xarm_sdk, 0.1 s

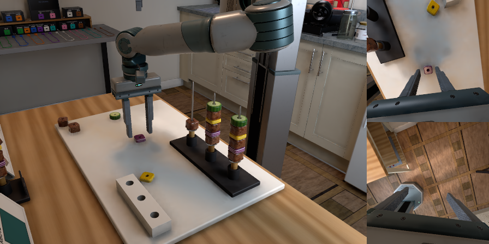R 450 -369 294, 0 0 -100, -14 -99 0, 128. L 538 449 48, -1 0 -100, 98 22 -1, 50. Base. Camera 591 1272 496, -20 -87 -46, -98 21 1
right.set_servo_cartesian([449.5, -368.7, 293.8, -179.9, 0.2, -7.8])
right.set_gripper_position(850)
left.set_servo_cartesian([537.9, 449.4, 48.0, -179.5, -0.1, 102.8])
left.set_gripper_position(330)
base.move(0.0, 0.0, 0.0)

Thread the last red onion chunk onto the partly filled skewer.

right.set_servo_cartesian([449.5, -368.5, 293.9, -179.9, 0.2, -7.8])
left.set_servo_cartesian([537.9, 450.0, 28.9, -179.6, -0.1, 102.8])
base.move(0.1, -0.1, 0.0)
